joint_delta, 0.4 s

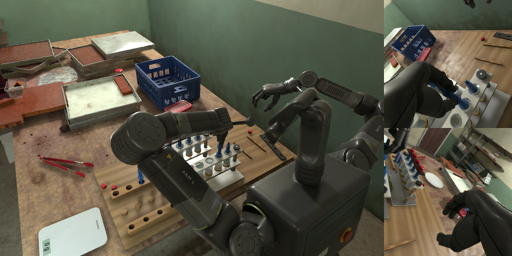R joints 137 81 -109 109 122 -49 -26, 501 -294 271, 23 25 -94, 63 70 34, 35, tips 15 21 125, 23 72 125, 6 72 125, -10 40 66, -21 39 60. L joints 148 26 -115 123 84 -44 74, 433 -19 245, 2 -10 -99, -85 53 -7, 7, tips 15 -35 124, 24 -57 126, 6 -58 125, -10 -43 56, -22 -42 51. Torso joints 151. Base. Camera -122 467 886, 66 -42 -62, -53 -85 1

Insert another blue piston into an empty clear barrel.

R500499500499500500500501t500500500i500500500m501501500r500500500l500500500 L489497492507472504521493t501490497i498506498m500504498r500501500l500500500 B500500500
